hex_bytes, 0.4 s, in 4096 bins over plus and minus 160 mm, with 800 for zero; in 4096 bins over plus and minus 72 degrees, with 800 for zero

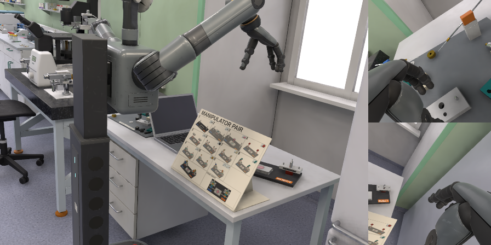R 261 183 1211, 0 100 0, 96 0 29, 96, tips 17 -13 122, 29 106 123, 6 107 125, -18 107 121. L -192 651 2102, 0 100 0, -56 0 -83, 56, tips 17 -11 124, 27 -83 125, 6 -84 125, -13 -40 66. Base. Camera 715, 2 31 95, 100 -7 0

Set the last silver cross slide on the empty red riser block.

80080080080080080000080080080080080080080080080080080080080880783C800800800688800800800800800800800800800800800800800800800
